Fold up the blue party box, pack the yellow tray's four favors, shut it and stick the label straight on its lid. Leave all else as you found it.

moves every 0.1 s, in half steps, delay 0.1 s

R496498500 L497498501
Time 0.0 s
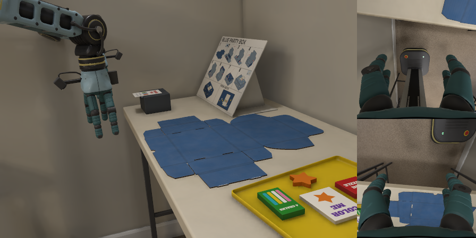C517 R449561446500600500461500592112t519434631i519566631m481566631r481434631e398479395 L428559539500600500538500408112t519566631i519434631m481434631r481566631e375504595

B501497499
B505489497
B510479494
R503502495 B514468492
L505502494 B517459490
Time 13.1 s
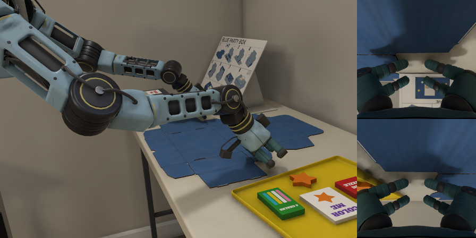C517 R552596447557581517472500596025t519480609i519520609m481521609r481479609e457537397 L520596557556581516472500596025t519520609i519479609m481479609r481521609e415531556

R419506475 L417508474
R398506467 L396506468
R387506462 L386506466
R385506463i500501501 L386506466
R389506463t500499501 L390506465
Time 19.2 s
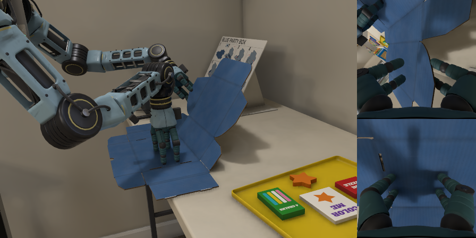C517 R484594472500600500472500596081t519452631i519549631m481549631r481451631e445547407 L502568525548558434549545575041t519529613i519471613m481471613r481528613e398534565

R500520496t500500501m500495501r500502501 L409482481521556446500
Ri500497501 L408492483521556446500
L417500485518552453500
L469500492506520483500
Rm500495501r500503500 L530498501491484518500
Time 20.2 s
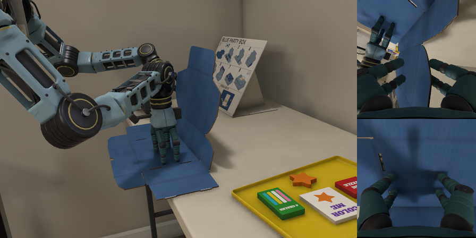C517 R484593472500600500472500596081t519452631i519548631m481549631r481452631e445547407 L500567524546556431554543572041t519528613i519471613m481471613r481528613e399534564

L584542520482444556500
L563546544496466551500
L535544570511494543500
L501538576526526530500
Rt499501500i500496501 L479530563531544519500
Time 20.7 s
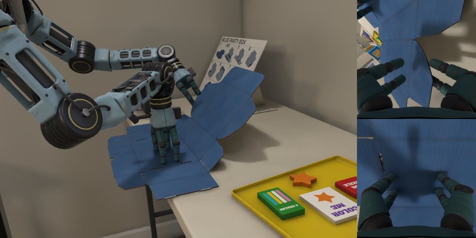C517 R484593472500600500472500596081t519452631i519548631m481549631r481452631e445547407 L511576535536570439524556579041t519529613i519471613m481471613r481529613e416528558

L476518537526538510500
Rt500502500i500495500r500505500 L486508515515522505500
Rt500506500i500490500m500489500r500510500 L496504505
Rt500508500i500487500m500487500r500513500
Rt500507501i500490501m500489501r500510501
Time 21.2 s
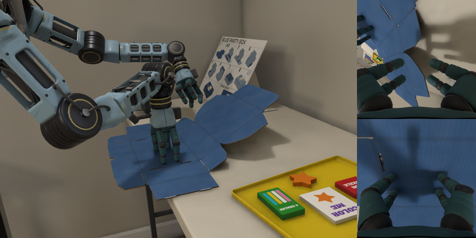C517 R484593472500600500472500596079t519453631i519547631m481547631r481453631e445547407 L507579540523578442536549580041t519529613i519471613m481471613r481529613e421523557

Rt500504501i500493501m500493501r500506501
Rt500502501i500496501m500496501r500503501 L492504503506512501500
Ri500497500m500497500r500502500 L476514513519536502500
Rt500501500i500498500m500498500r500501500 L463522522531558506500
Ri500499500m500499500 L454526527537568506500
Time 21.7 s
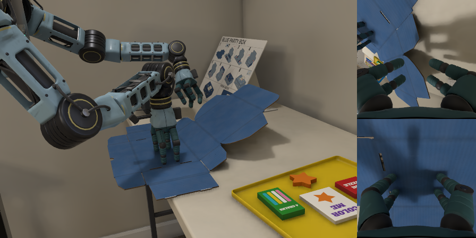C517 R484593472500600500472500596077t519453631i519546631m481546631r481454631e445547407 L505580541516582444545544578041t519529613i519471613m481471613r481529613e424521556

L452526526539572507500
Ri500500501m500500501r500500501 L451526528539574507500
Rt500500501 L451530523539574507500
L453536515539574507500
L459540498537570506500e496506498
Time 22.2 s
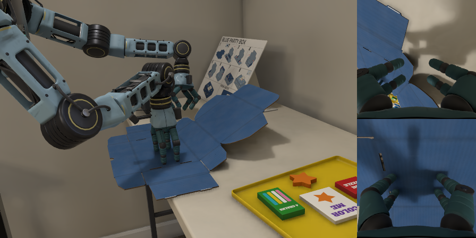C517 R484593472500600500472500596077t519453631i519547631m481547631r481454631e445547407 L494587547488594468579528554041t519529613i519471613m481471613r481529613e427519553

L468544478533564505500
L480534457523544502500
L491516440512518499500
L491492436502484492500
L483470439495448487500
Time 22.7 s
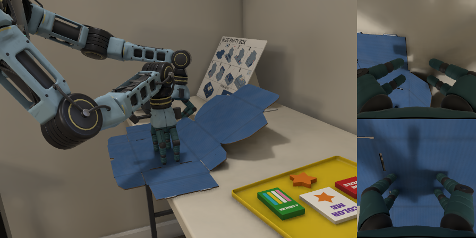C517 R484593472500600500472500596077t519453631i519547631m481547631r481454631e445547407 L488593540481598492593521532041t519529613i519471613m481471613r481529613e425522553

L476456440491420482500
L478452434491402482500
L489458426494396488500
L506466418497394496500
L520476416500392504500r500499499
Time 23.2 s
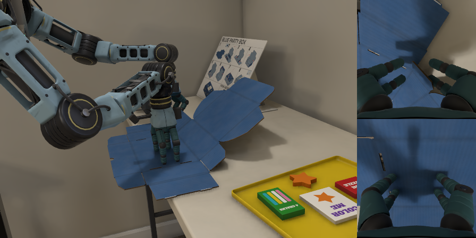C517 R484593472500600500472500596077t519453631i519546631m481546631r481454631e445547407 L485585527500599483561514578041t519529613i519471613m481471613r481529613e414527561

L532484418499392511500
L541494420500400513500
L548504423500416513500
L551520429502442510500
L552538436502468505500
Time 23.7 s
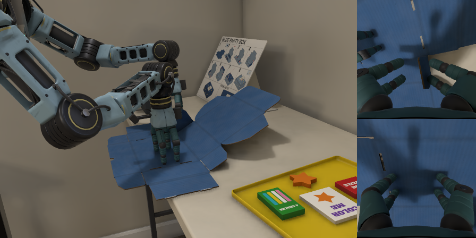C517 R484593472500600500472500596077t519453631i519546631m481546631r481454631e445547407 L493583511504599485493515599041t519529613i519471613m481471613r481529613e423529548

L530524465502490501500
L491488509499506497500
L463446549498516495500
L452424572498522495500
L452420572497516496500
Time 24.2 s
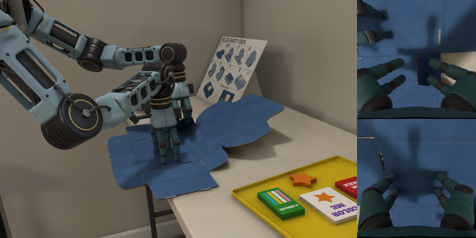C517 R484593472500600500472500596077t519453631i519547631m481547631r481454631e445547407 L494581510505599486489515598041t519529613i519471613m481471613r481528613e421529551

L456424559497498496500e457480572
L453442538494474495500
L442466515491450491500
L434488499488432488500
L427498490486424487500
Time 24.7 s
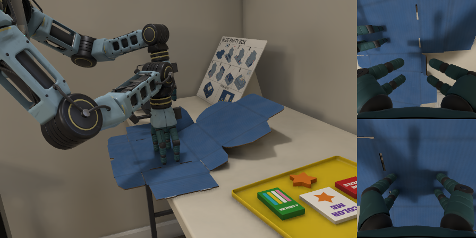C517 R484593472500600500472500596077t519453631i519547631m481547631r481454631e445547407 L483569519513598483476519595041t519529613i519471613m481471613r481528613e408529564

L427502485485422486500
L427502485485422486500
L428506483485422486500
L426510478485422486500
L425522467485420486500
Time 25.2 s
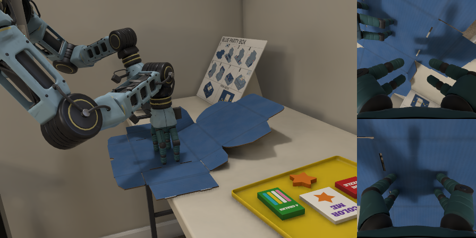C517 R484593472500600500472500596077t519453631i519547631m481547631r481454631e445547407 L466569516535593488428535560041t519529613i519471613m481471613r481528613e389534568

L422538454487420485500
L420550444487420485500
L420554440485420484500
L418556439485420484500
L418556439485420484500
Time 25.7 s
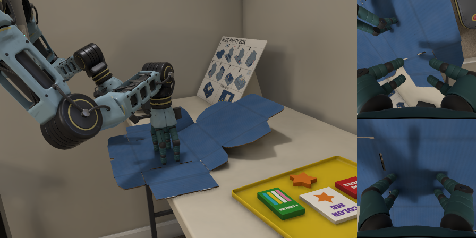C517 R484593472500600500472500596077t519453631i519547631m481547631r481454631e445547407 L451578506547588502413547513041t519529613i519471613m481471613r481528613e372544559

L432566443489434486500
L458586453494456490500
L482584467
L495556482498492499500
hold
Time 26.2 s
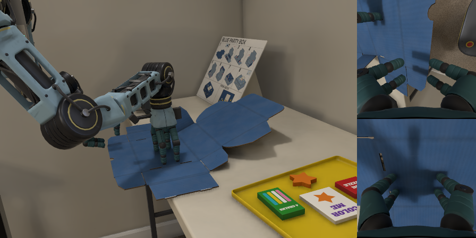C517 R484593472500600500472500596077t519453631i519547631m481547631r481454631e445547407 L440595496551585515418553477041t519529613i519471613m481471613r481528613e363550546

L501508498
hold
hold
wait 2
L504500500
L507502499
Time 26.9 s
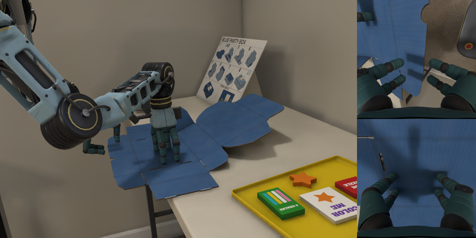C517 R484593472500600500472500596077t519453631i519547631m481547631r481454631e445547407 L440596496551585514418553477041t519529613i519471613m481471613r481528613e363550546

hold
hold
hold
L504516500
L508530502
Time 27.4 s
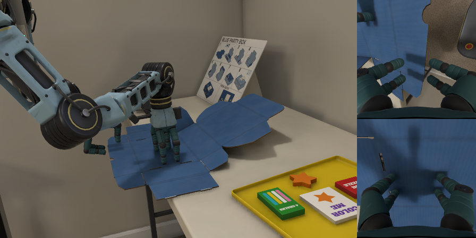C517 R484593472500600500472500596077t519453631i519547631m481547631r481454631e445547407 L441596496551585514418553477041t519529613i519471613m481471613r481528613e363550546

L528520507
L548496512
L551460513
L543432512
L547420513
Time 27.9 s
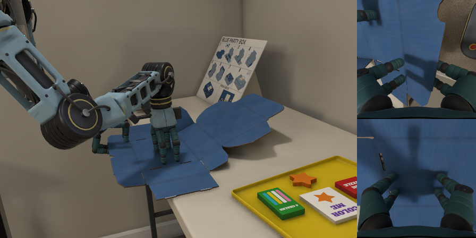C517 R484593472500600500472500596077t519453631i519547631m481547631r481454631e445547407 L449592499551585514418553477042t519529613i519471613m481471613r481529613e368551545

L559422515e552504498
L577440519499500506500
L591462523497500512500
L596492526494500522500
L585512523492500525500
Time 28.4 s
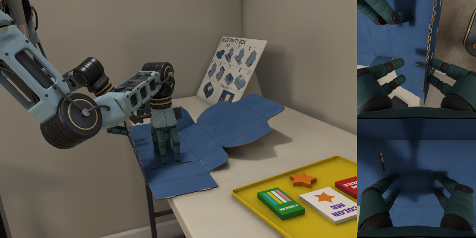C517 R484593472500600500473500596077t519453631i519547631m481547631r481454631e445547407 L463583503546588513415547476042t519529613i519471613m481471613r481529614e381552543

L524504505498500508500
L458488491504500487500r500499499
L412492503502500492500t500498499
L402510529496500513500
L416532564488500543500r500501501e458478551
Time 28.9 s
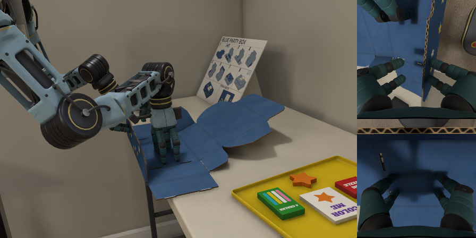C517 R484593472500600500473500596077t519453631i519547631m481547631r481454631e445547407 L454584506540591511412542476040t519528612i519471613m481471613r481528612e376551546

L433546590482500565500
L446558603479500576500t500501500
L456560601479500576500
L470544572485498555500
L485522537492498531500
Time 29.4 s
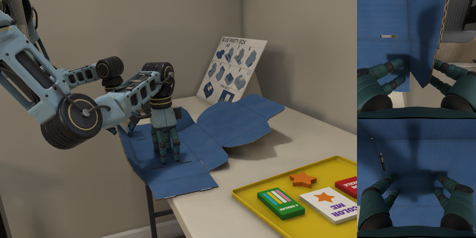C517 R484593472500600500473500596077t519453631i519547631m481547631r481454631e445547407 L444595524497600499404496473041t519528612i519471613m481471613r481529613e376547554

hold
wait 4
L501500498
hold
hold
L522482504497510496500
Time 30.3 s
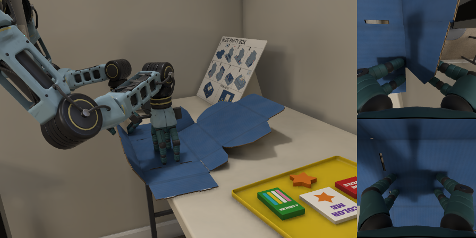C517 R484593472500600500473500596077t519453631i519547631m481547631r481454631e445547407 L443595525491600498404491473041t519528612i519471613m481471613r481529613e377547554

L547464509494522495500
L565454502490548489500
L572454488485572484500
L570460469483590479500
L564464453483598476500
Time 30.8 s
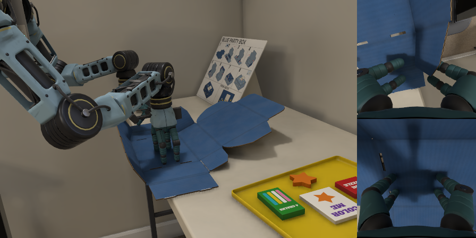C517 R484593472500600500473500596077t519453631i519547631m481547631r481454631e445547407 L455587524498600492401499511041t519529613i519471613m481471613r481529613e387544557

L553470439487600476500
L543474428491602478500
L527480420496602480500
L514488416501600483500
L500496411504588487500
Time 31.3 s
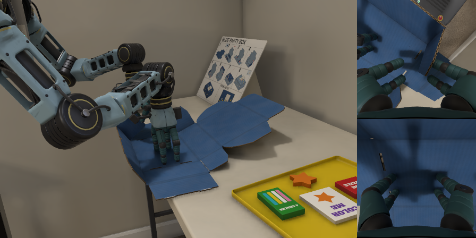C517 R484593472500600500473500596077t519453631i519547631m481547631r481454631e445547407 L463582509504599485436514576041t519529613i519471613m481471613r481529613e397542556

L491502412505570489500
L479514415504542495500
L474520430t500500501
L492502485500500500500
L515474543497488501500
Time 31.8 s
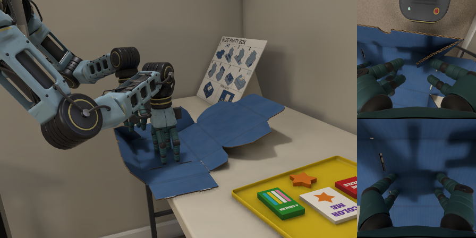C517 R484593472500600500473500596077t519453631i519547631m481547631r481454631e445547407 L460584494504599487463514592041t519529613i519471613m481471613r481529613e402543551

L520446583496480503500
L511430594495478502500
L490430591489486499500
L472444591483496494500t500500499
L454474598472508489500
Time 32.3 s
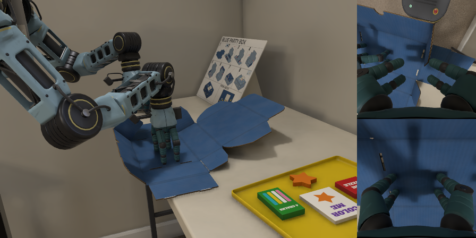C517 R484593472500600500473500596077t519453631i519547631m481547631r481454631e445547407 L460571512506598480454520586041t519529613i519471613m481471613r481529613e395538562

L440502607461516484500e349448579
L433520612455520478500e335432568
L433528612452520475500e347422551
L440548602456520477500e382440526
L451572590459518478500e420476500
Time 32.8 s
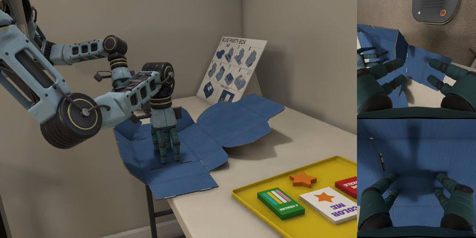C517 R484593472500600500473500596077t519453631i519546631m481546631r481454631e445547407 L447575535515585449470553579041t519529613i519471613m481471613r481529613e364525575

L464596567470514484500
L476606546481508489500
L486580524492504494500
L494544508
L498516499500502500500
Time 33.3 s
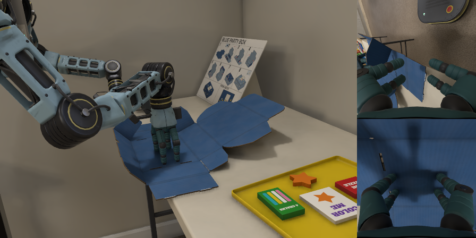C517 R484593472500600500473500596077t519453631i519547631m481546631r481454631e445547407 L442591544518574435480567571041t519529613i519471613m481471613r481529613e359529571

hold
hold
hold
L503524495
L505544485
L513540453
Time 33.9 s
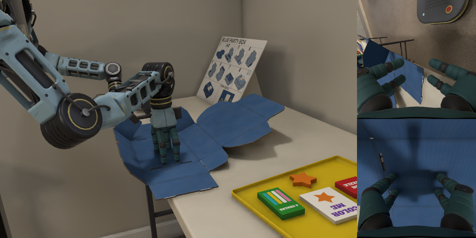C517 R484593472500600500473500596077t519453631i519546631m481546631r481454631e445547407 L442595544518574435481567571041t519529613i519471613m481471613r481529613e360531570

L521516428
L525472434506500501500
L526434459508500502500
L541414484
L558414494
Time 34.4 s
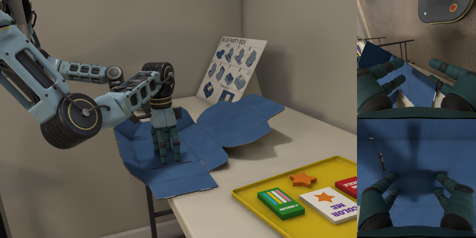C517 R484593472500600500473500596077t519453631i519547631m481546631r481454631e445547407 L446591534517576438480565574041t519529613i519471613m481471613r481529613e363532570

L572416488r500499499
L576420476
L573422464
L569426453
L562432439502500501500
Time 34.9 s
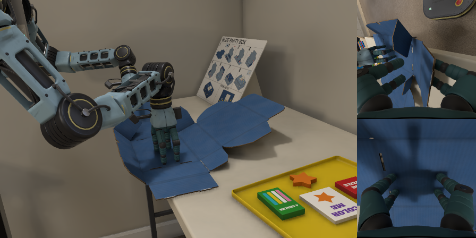C517 R484593472500600500473500596077t519453631i519546631m481546631r481454631e445547407 L460574530517577438480564574041t519529613i519471613m481471613r481529613e377534570

L555438426504500502500
L546450413512500503500
L538464401518500504500
L534482392524500505500
L532496391524500505500
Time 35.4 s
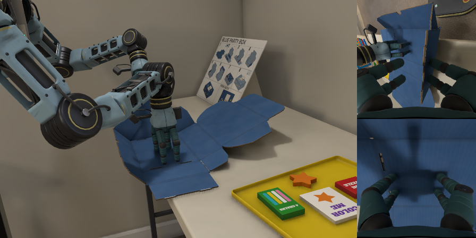C517 R484593472500600500473500596077t519453631i519547631m481546631r481454631e445547407 L471563513515582444479558579041t519529613i519471613m481471613r481529613e394536564

L531512393520500505500
L526522404514500502500
L510510465
L491492533498498499500
L476484588485498495500
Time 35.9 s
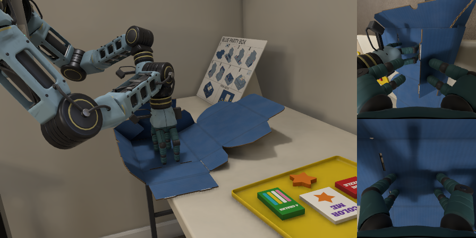C517 R484593472500600500473500596077t519453631i519547631m481547631r481454631e445547407 L475565497512588454477547585041t519529613i519471613m481471613r481528613e403537558

L469492612472500493500
L469508616469500492500
L471518612475500492500e413488538
L475520599488500497500
R497518496 L478510583504500502500
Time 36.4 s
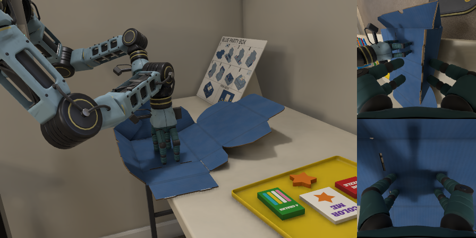C517 R484593472500600500473500596077t519453631i519547631m481547631r481454631e445547407 L469565519517578440479563575041t519528613i519471613m481471613r481528613e385535568

R497506496 L484468557523500507500
R497492496 L491432533537500511500
R497490496 L495434515533500509500
R497490496 L496460505
Rt500499500i500502500m500502500r500498500 L496484500
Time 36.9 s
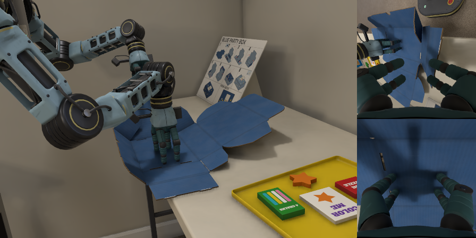C517 R484593472500600500472500596077t519453632i519547631m481547631r481454632e445547407 L467557530513588453477548584041t519528613i519471613m481471613r481528613e388528573

hold
hold
hold
R505498480t500500499i500499500m500499500r500501500 L504500482525500508500t500503503i500497503m500497503r500504503
R510496465t500508492i500489488m500489488r500510488 L508502469550500515500t500513514i500484517m500484517r500516518
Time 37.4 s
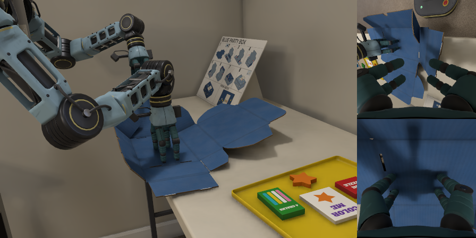C517 R484592471500600500472500596080t519452632i519548631m481548631r481452632e445547406 L466557529511590457476544586042t519529613i519471614m481471614r481529613e389528573

R514496451t500511488 L516502457571500518500t500517517i500481517m500481517r500519518e615484468
R517498446502502501500t500517483i500484483m500484483r500517483 L520504450573500519500t500513513i500485513e625468465
R515498445t500509497i500490499m500490499r500511499 L526512432554500512500t500508506e616458462
R515498445500502500500t500501498i500496495m500496495r500504495 L530522414532500507500e601456460
R514498442t500502498i500496498m500496498r500504498 L533532398e586470450
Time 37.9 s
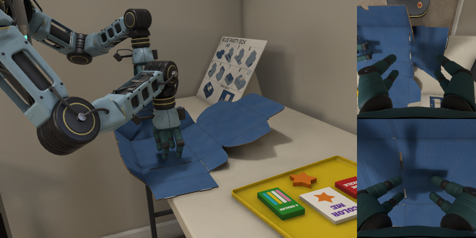C517 R488591461500600501473499596047t518468619i519531619m481531619r481469620e445546398 L471559518500600499473501596080t519548631i519452631m481452631r481548631e413522565

R516504439t500512492i500482491m500482491r500517491 L533540394e571492439
R517506433t500502498i500499499m500499499r500501499 L527562411
R519508432500496500500t500507496i500488493m500488493r500512493 L517588433
R526502441502476505500t500496499i500507499m500507499r500493499 L509608453
R535496455505452509500 L505616467
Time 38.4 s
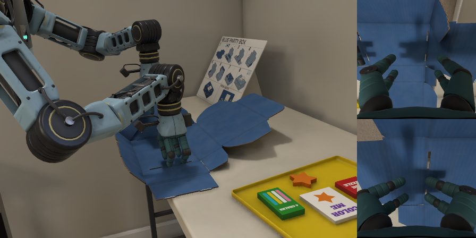C517 R491592448500600501472499596030t519475613i519521613m481521613r481479613e444545388 L477571502499600502473498596080t519548631i519452631m481451631r481548631e423524554

R541490460507436512500r500492500 L501612479
R544490463508428515500i500504500m500504500 L499600488
R544488463508426515500 L498580495
R544488463509426513500 L496560498
R543488465509426513500 L496534498
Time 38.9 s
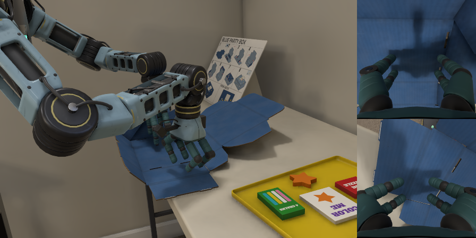C517 R500591440489599503431490572041t519471613i519529613m481528613r481472613e452538385 L478592498499600501473499596080t519548631i519452631m481451631r481548631e421530549

R543490465507426512500
R547496471507424514500
R549502481508424515500 L496516503t500499500
R549512495509426513500
R549522508509426513500
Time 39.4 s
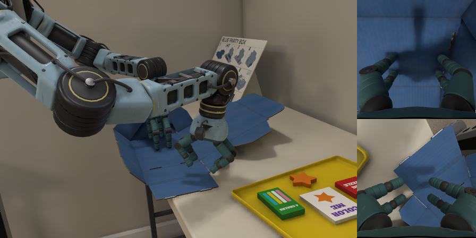C517 R510590433476597500406477524041t519471613i519529613m481529613r481472613e462530391 L478593498500600500473500596080t519549631i519453631m481451631r481548631e421530549

R551528513507426512500 Li500499500
R550528517507428512500
R534518512504448506500 Li500498501
hold
Lm500501501
